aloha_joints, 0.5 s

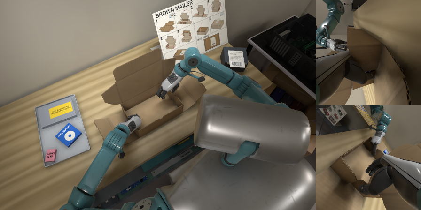R joints 62 30 -40 100 76 -85 -43, 522 -102 66, 14 1 -99, -1 100 0, 43, tips 15 17 124, 21 76 125, 4 76 125. L joints 49 49 -55 123 42 -45 -39, 520 118 24, 70 -1 -71, 0 100 -1, 0, tips 16 -39 123, 22 -50 125, 6 -51 125. Torso joints 209. Base. Camera 81 218 913, 42 -25 -87, -53 -85 -1
[0.860, 0.864, -0.963, 2.154, 0.742, -0.789, -0.685, 0.00, 0.016, -0.039, 0.123, 0.022, -0.050, 0.125, 0.006, -0.051, 0.125, 1.081, 0.517, -0.704, 1.741, 1.335, -1.484, -0.754, 0.45, 0.015, 0.017, 0.124, 0.021, 0.076, 0.125, 0.004, 0.076, 0.125, 0.209, 0.000, 0.000, 0.000]

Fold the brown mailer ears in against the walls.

[0.838, 0.868, -0.966, 2.153, 0.711, -0.766, -0.690, 0.00, 0.025, -0.076, 0.101, 0.017, -0.023, 0.110, 0.005, -0.040, 0.119, 1.060, 0.695, -0.536, 1.852, 1.533, -1.553, -0.767, 0.45, 0.015, 0.017, 0.124, 0.021, 0.076, 0.125, 0.005, 0.076, 0.125, 0.209, 0.000, 0.000, 0.000]
